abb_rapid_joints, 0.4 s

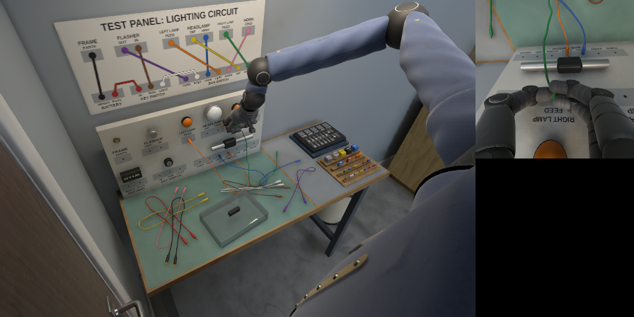R joints 101 49 -118 108 -60 -30 71, 852 -355 217, 51 -15 -85, 28 96 0, 0, tips 0 -15 161, 15 0 158, -15 8 162. Torso joints 878. Base. Camera 110 247 912, 57 -47 -68, -62 -79 3
MoveAbsJ [101.5,49.0,-118.1,108.1,-59.6,-29.6,71.4], vmax, fine, tool0;
g_MoveTo 0.0;
Set_thumb [0.0,-14.9,160.7];
Set_index [15.2,0.1,158.5];
Set_middle [-15.2,8.5,162.1];
Set_torso [877.5];
Set_base [0.0,0.0,0.0];

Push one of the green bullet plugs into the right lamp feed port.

MoveAbsJ [101.3,48.5,-117.9,106.6,-58.8,-29.2,70.3], vmax, fine, tool0;
Set_thumb [0.0,12.0,140.0];
Set_index [15.2,-16.2,146.3];
Set_middle [-15.2,-17.1,144.5];
Set_base [0.1,0.0,0.0];
